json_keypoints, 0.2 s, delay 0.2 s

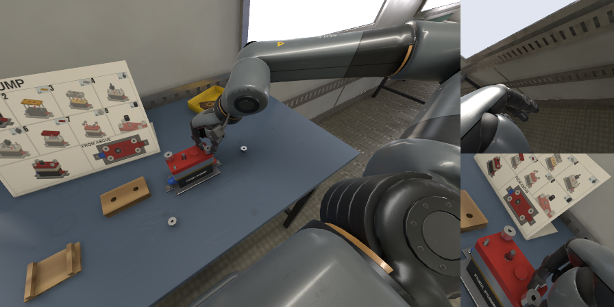R 434 -163 940, -1 0 -100, 92 39 -1, 6, tips 16 31 123, 25 62 125, 6 45 64, -14 43 56. L 312 566 1011, 0 1 -100, -70 -71 -1, 96, tips 17 13 122, 29 -106 123, 6 -107 125, -18 -107 121. Base. Camera 117 -41 1284, 57 -35 -74, -52 -85 0
{"right": {"points": [434.5, -163.2, 1059.9, 422.0, -168.4, 939.9, 445.6, -158.6, 939.8], "thumb": [16.2, 31.2, 123.2], "index": [24.8, 61.8, 124.6], "middle": [5.6, 44.7, 63.5], "ring": [-13.6, 43.0, 56.0]}, "left": {"points": [312.0, 565.1, 1131.2, 271.6, 525.0, 1010.7, 353.0, 607.7, 1011.7], "thumb": [16.9, 12.7, 122.0], "index": [29.1, -106.0, 123.5], "middle": [5.6, -106.9, 124.6], "ring": [-18.0, -107.0, 121.0]}, "base": [0.0, 0.0, 0.000]}

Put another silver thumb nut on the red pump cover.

{"right": {"points": [432.5, -164.2, 1058.4, 421.7, -161.0, 938.5, 440.7, -167.0, 938.3], "thumb": [21.2, 56.2, 114.2], "index": [22.8, 37.9, 113.6], "middle": [5.6, 44.2, 64.2], "ring": [-13.4, 42.5, 56.4]}, "left": {"points": [312.3, 565.3, 1131.1, 271.9, 525.0, 1010.6, 353.2, 607.8, 1011.6]}, "base": [0.0, 0.1, 0.000]}
